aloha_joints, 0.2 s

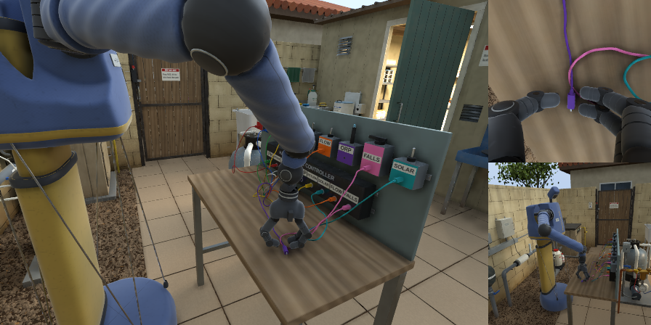R joints 83 60 -118 101 -57 -10 145, 638 -474 18, 0 -1 -100, 96 -27 0, 30, tips 0 -27 159, 15 25 160, -15 26 160. Torso joints 867. Base. Camera 278 -1074 550, 31 89 -33, 94 -33 2
[1.443, 1.052, -2.061, 1.770, -0.996, -0.183, 2.526, 0.20, 0.000, -0.027, 0.159, 0.015, 0.025, 0.160, -0.015, 0.026, 0.160, 0.867, 0.000, 0.000, 0.000]

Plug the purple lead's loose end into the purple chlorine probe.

[1.443, 1.057, -2.063, 1.767, -0.993, -0.182, 2.510, 0.19, 0.000, -0.025, 0.159, 0.015, 0.023, 0.160, -0.015, 0.024, 0.160, 0.867, 0.000, 0.000, 0.000]
